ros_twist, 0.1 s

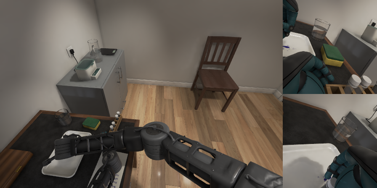R 694 -22 47, 0 0 -100, 98 -22 0, 30, tips 15 25 124, 23 70 125, 6 69 126, -10 40 66. L 644 -213 21, 43 -71 -56, -85 -52 0, 48, tips 15 -15 124, 24 -78 126, 7 -78 125, -10 -40 67. Base. Camera 219 -59 730, 53 -52 -67, -71 -71 0

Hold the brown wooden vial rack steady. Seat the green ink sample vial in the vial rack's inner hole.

right_twist: {linear: {x: 0.003, y: 0.000, z: 0.000}, angular: {x: 0.00, y: 0.00, z: 0.00}}
right_gripper: {position: 0.011}
right_thumb: {thumb_x: 0.000, thumb_y: -0.013, thumb_z: 0.001}
right_index: {index_x: 0.001, index_y: -0.020, index_z: 0.001}
right_middle: {middle_x: 0.000, middle_y: 0.000, middle_z: 0.000}
right_ring: {ring_x: 0.000, ring_y: 0.000, ring_z: 0.000}
left_twist: {linear: {x: 0.000, y: 0.000, z: 0.000}, angular: {x: 0.00, y: 0.00, z: 0.00}}
left_gripper: {position: 0.028}
left_thumb: {thumb_x: 0.000, thumb_y: -0.017, thumb_z: 0.001}
left_index: {index_x: 0.000, index_y: 0.000, index_z: 0.000}
left_middle: {middle_x: 0.000, middle_y: 0.000, middle_z: 0.000}
left_ring: {ring_x: 0.000, ring_y: 0.000, ring_z: 0.000}
cmd_vel: {linear: {x: 0.000, y: 0.000}, angular: {z: 0.00}}
